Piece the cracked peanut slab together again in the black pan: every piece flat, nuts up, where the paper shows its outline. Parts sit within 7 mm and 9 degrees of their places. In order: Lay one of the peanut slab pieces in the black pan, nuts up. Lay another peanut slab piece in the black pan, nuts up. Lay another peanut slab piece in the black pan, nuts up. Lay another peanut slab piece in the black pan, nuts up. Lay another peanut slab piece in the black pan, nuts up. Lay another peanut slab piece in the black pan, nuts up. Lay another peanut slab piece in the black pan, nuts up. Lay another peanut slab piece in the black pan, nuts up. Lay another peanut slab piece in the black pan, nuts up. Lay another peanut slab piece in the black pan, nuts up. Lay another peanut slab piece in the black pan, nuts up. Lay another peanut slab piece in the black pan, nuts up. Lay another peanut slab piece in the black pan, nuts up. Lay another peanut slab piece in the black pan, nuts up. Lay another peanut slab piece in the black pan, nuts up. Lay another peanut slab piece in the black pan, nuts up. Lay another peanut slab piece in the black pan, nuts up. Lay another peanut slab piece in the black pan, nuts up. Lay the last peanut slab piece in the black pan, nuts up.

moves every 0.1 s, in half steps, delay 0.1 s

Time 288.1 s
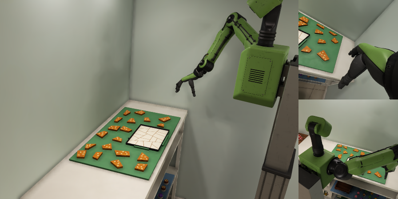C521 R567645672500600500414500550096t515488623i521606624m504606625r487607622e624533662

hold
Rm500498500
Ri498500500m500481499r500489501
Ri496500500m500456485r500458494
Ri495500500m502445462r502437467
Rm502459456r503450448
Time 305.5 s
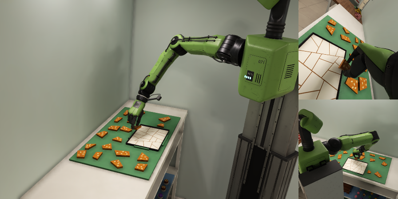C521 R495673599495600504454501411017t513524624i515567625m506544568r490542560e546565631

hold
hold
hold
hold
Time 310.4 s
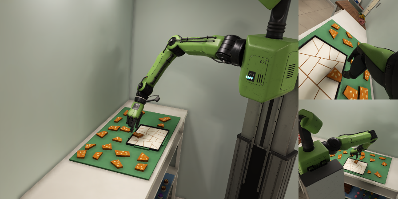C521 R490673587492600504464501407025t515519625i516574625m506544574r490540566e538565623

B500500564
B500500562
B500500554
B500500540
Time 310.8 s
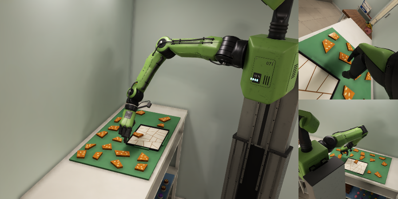C521 R483673559491600503481501402025t515519625i516574625m506544574r490540566e524565604

R501500502 B500500523
hold
R499500504
hold
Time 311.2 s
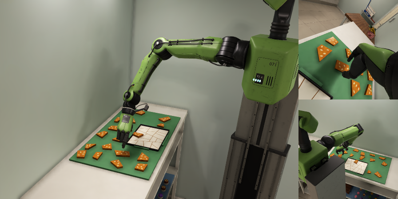C521 R482673553491600503485501401025t515519625i516574625m506544574r490540566e521565599

hold
hold
R480504537499512498500t500497500i500503501
R461506578496526495500
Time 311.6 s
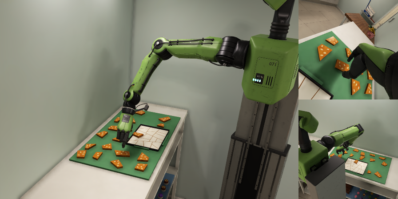C521 R480673557491600503482501402025t515519625i516574625m506544574r490540566e522566601

R458506596496530493500
R463504599496530495500
R467502598497532497500
R473500590497530497500
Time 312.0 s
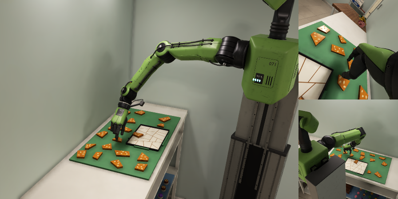C521 R472674578496600501459499409029t515516625i516577626m506544574r490540566e527571605

R485498555499518498500
R496500520
hold
hold
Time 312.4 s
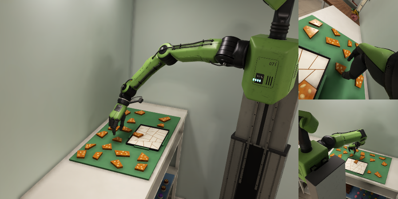C521 R470674585497600501452499412029t515516625i516577626m506544574r490540566e529573606

R499500498500500500500
hold
hold
hold
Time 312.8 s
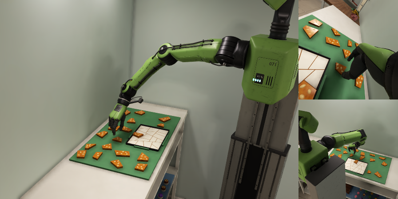C521 R470674585497600501452499412029t515516625i516577626m506544574r490540566e529573606

hold
R507528496505502511500
R514552492511504522500t500502500i500498500
R515552494511506522500t500507499i500493499m500500498r500500499
R507536496507504517500t500502500i500498500m500499500r500500501
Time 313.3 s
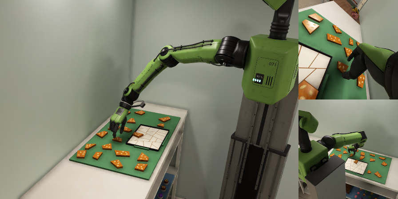C521 R472681584487599506450499413028t515517624i516576626m506544574r490540566e534579609

R503520497505502509500m500500501
Rm500500501r500500501
hold
Rt500503500i499494499
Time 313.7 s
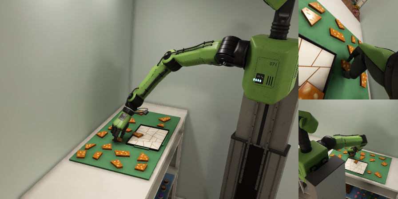C521 R472684584482598509449498414024t515519624i516574626m506543574r490540567e536581609

Rt500505500
Ri499494500
Rt500505500i500495500
Rt500505500i500495500
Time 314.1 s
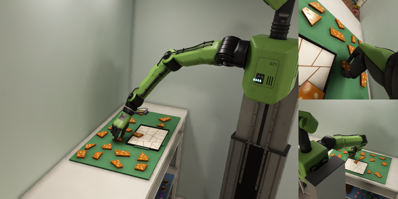C521 R472684584482598509449499414020t515521624i515569626m506543574r490540567e536581609

Ri500494500
Rt500504499i500497499r500500499
Rt501506499i501495499m500500498r500500497
R498500501498498499500m500500497
R497482503493498492500t501508499i501495499m500500497r500500497
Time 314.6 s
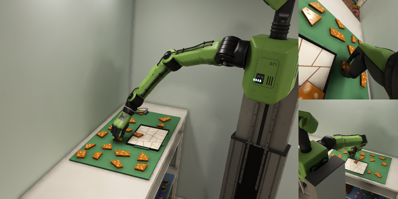C521 R472684584482598509449499414019t515521624i515565625m506543573r490540565e535581609

R495462504490496482500m500500497r500500497
R496452501489494476500m500500497
R500452500487496477500t500506499r500501498
R500470500492498486500
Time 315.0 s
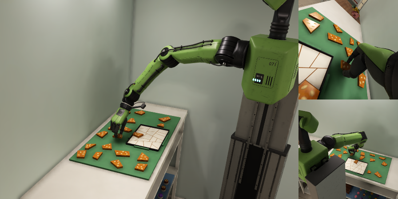C521 R472676584495600502452499412017t515522624i515565626m506543569r490541561e530573607

hold
hold
hold
R484498490506514498500
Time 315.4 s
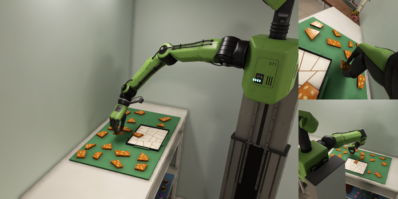C521 R472674584499600499452499412017t515522624i515565626m506543569r490541561e529573606

R469498480510530499500
R464498477511536501500
R469500480511538503500
R474500483509538503500
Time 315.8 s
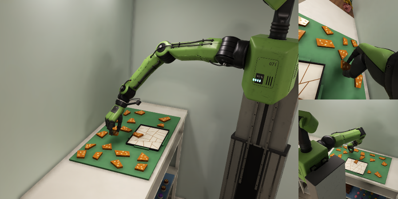C521 R465674581500600507432505427017t515522624i515565626m506543569r490541561e525569603

R481498485508538506500
R488500487507536508500
R493500490505536509500
R498500492505538509500
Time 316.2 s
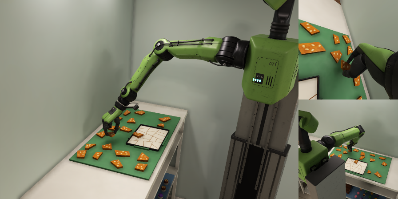C521 R462674578498599512414504449017t515522624i515565626m506543569r490541561e523566601

R505500494505536511500
R510500499504536513500
R518498503502536514500
R525498507502536512500t501507499i500494498m500500499
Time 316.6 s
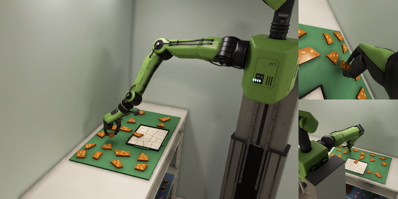C521 R464674578493598516403497475017t515522624i515565626m506543569r490541561e522565601

R530496510500536513500
R538496514500536515500r500500499
R543496518500536515500
R551496522498534513500
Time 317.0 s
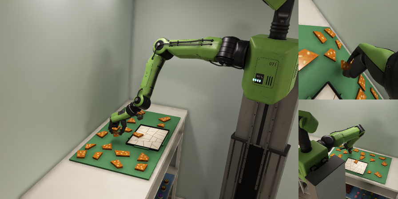C521 R471673581487597518401487502017t515523624i515565625m507543568r490541560e524566603

R556498525497534511500t501506499i501495499
R561498528497536511500
R565498529497536511500
R567496528499536511500
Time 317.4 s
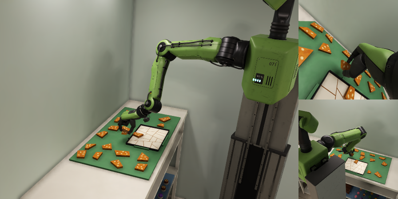C521 R483672586484597520407478529017t516523624i515565625m507543568r490541560e529569607

R562496527499534511500
R538496516500522506500
hold
R500502500
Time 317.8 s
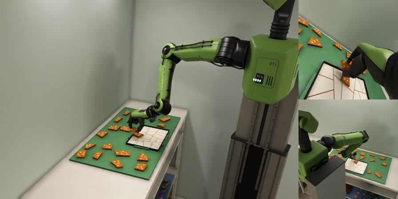C521 R492671590482596522414474544017t516523624i515565625m507543568r490541560e534573611

R500502500
hold
Rt499506499r500500501
hold
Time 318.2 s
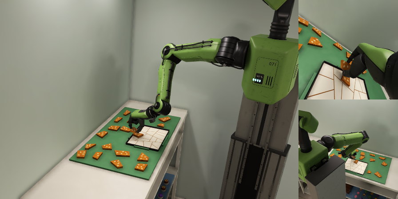C521 R492672590482596522414474544017t516523624i515565625m507543568r490541560e534573611

hold
hold
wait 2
R500500500
hold
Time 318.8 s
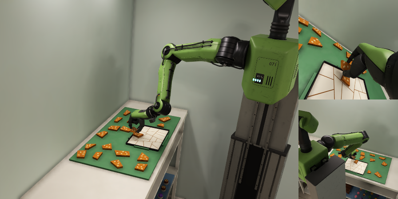C521 R492672590482596522414474543017t515523624i515566625m507543568r490541561e534573611

hold
R498512499504504499500
R495524497507506494500
R499534496506506492500
R502536493503504491500t501505499
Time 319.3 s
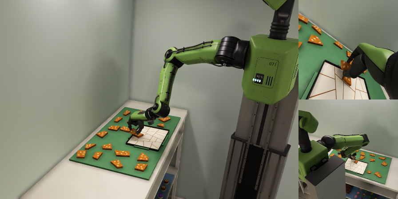C521 R491676590486596526414475545017t515523624i515566625m507543568r490541561e542584613

R502532493502502491500
R501524496500500494500
R499514502
R498504509
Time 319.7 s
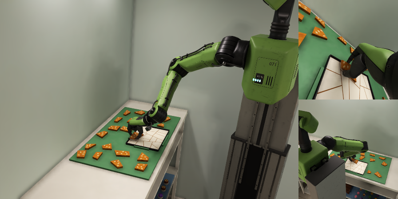C521 R492682589492596527414480546017t515523624i515566625m507543568r490541561e546591612

hold
hold
hold
R493500512
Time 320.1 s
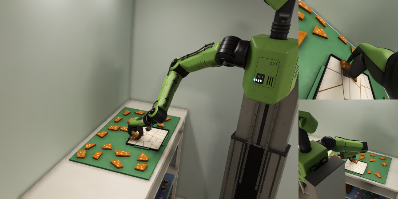C521 R492682589492596526414480546016t515524624i515566625m507543568r490541561e546591612

R492500515t500503500i500495499
Rt500501500i500498500
R491498513t500499500i500501500
Rt500497500i501502500
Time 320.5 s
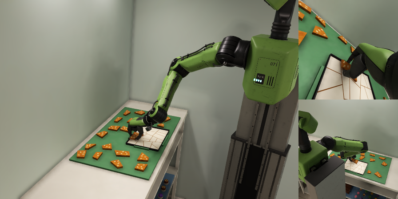C521 R492682589492596526414480546017t516524624i515567626m507543568r490541561e546590612

R493494511501500502500t499496500i500503499
R496474507500500506500t500496501i500503500
R501452504499496511500t499496501
R507448504497494511500t500499500i500504500m500500503r500499502
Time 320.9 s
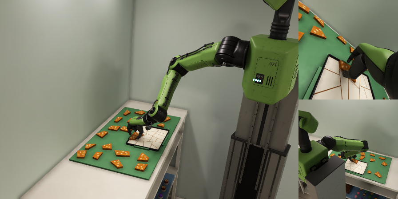C521 R492680591490596526414478546022t515520624i515570625m506543568r490541561e544587613

R511458507495496510500t500501500m500500504r500499504
R507478504495498506500m500500505r500499504
R504494499r500500503
Rm500500502
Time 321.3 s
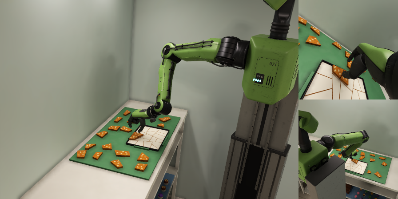C521 R493672591482596522414474544024t515520624i515574625m506543572r490540564e534572611

Rr500500501
R501500502m500500501
hold
hold
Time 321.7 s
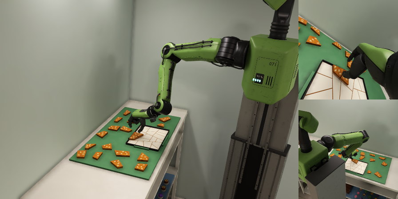C521 R493672592482596522414474544024t515520624i515574625m506543574r490540566e534572611

hold
hold
B500500505
B500500519
B500500537
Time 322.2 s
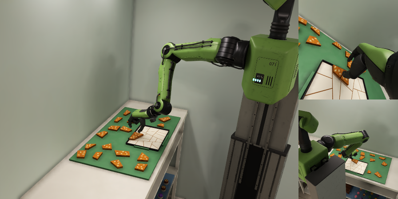C521 R493672591482596522414474544024t515520624i515574625m506543574r490540566e534572611

R499498496 B500500552
B500500558
R501500496 B500500555
B500500545
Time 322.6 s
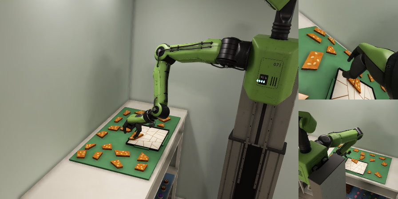C521 R486672568479596519408474529024t515520624i515574625m506543574r490540566e522572592

B500500528
R500500504
R500500506
hold
